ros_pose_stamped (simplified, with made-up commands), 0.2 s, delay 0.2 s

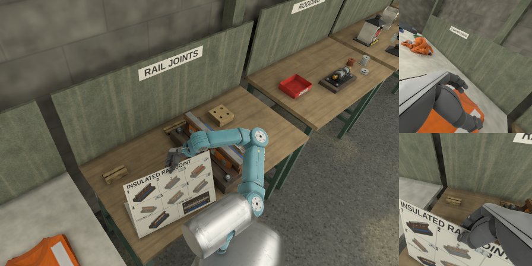R 468 -242 261, 0 56 -83, 84 -45 -31, 0, tips 15 40 124, 23 52 125, 6 51 125. L 548 332 180, 62 -74 -26, -77 -64 0, 72, tips 15 -3 125, 24 -90 125, 6 -90 125. Base. Camera 59 381 1329, 28 -61 -74, -86 -50 8
right_pose: {position: {x: 0.4683, y: -0.2418, z: 0.2609}, orientation: {x: -0.841, y: -0.456, z: -0.137, w: 0.257}}
right_gripper: {position: 0.0000}
right_thumb: {thumb_x: 0.0154, thumb_y: 0.0397, thumb_z: 0.1238}
right_index: {index_x: 0.0234, index_y: 0.0519, index_z: 0.1247}
right_middle: {middle_x: 0.0061, middle_y: 0.0505, middle_z: 0.1251}
left_pose: {position: {x: 0.5484, y: 0.3323, z: 0.1805}, orientation: {x: 0.718, y: -0.335, z: 0.553, w: 0.258}}
left_gripper: {position: 0.0720}
left_thumb: {thumb_x: 0.0150, thumb_y: -0.0033, thumb_z: 0.1245}
left_index: {index_x: 0.0240, index_y: -0.0904, index_z: 0.1250}
left_middle: {middle_x: 0.0062, middle_y: -0.0903, middle_z: 0.1250}
base: {forward: 0.0000, left: 0.0000, turn_left: 0.000}

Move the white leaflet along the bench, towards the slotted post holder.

right_pose: {position: {x: 0.4823, y: -0.2493, z: 0.2486}, orientation: {x: -0.841, y: -0.445, z: -0.115, w: 0.286}}
right_thumb: {thumb_x: 0.0183, thumb_y: 0.0717, thumb_z: 0.1076}
right_index: {index_x: 0.0194, index_y: 0.0357, index_z: 0.1168}
right_middle: {middle_x: 0.0045, middle_y: 0.0339, middle_z: 0.1150}
left_pose: {position: {x: 0.5483, y: 0.3323, z: 0.1808}, orientation: {x: 0.718, y: -0.335, z: 0.553, w: 0.258}}
left_thumb: {thumb_x: 0.0153, thumb_y: -0.0037, thumb_z: 0.1245}
left_index: {index_x: 0.0239, index_y: -0.0900, index_z: 0.1253}
left_middle: {middle_x: 0.0062, middle_y: -0.0905, middle_z: 0.1250}
base: {forward: -0.0001, left: -0.0001, turn_left: 0.000}
